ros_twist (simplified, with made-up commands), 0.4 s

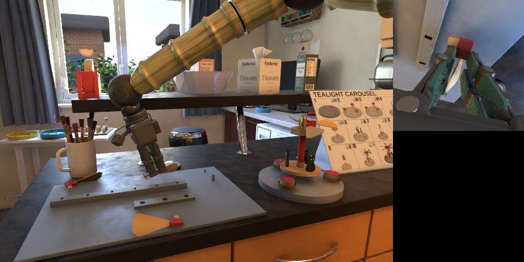R 870 -182 60, -7 -31 -95, 96 -29 3, 19. Base. Camera 293 206 311, 70 -68 -21, -69 -72 0

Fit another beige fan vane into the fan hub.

twist: {linear: {x: -0.043, y: 0.126, z: 0.022}, angular: {x: 0.50, y: -0.73, z: 0.77}}
gripper: {position: 0.000}
cmd_vel: {linear: {x: 0.000, y: 0.000}, angular: {z: 0.000}}
